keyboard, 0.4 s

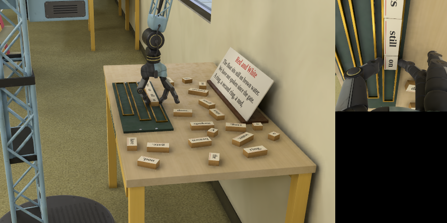R -43 717 1901, 3 100 3, 98 -3 18, 37, tips 0 -32 176, 30 103 173, 0 28 178, -30 98 175. Base. Camera 754, 1 38 93, 100 -2 0

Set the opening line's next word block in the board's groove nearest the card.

> r10 z2 thumb 0 1 1 index 0 13 -9 ring 0 18 -12
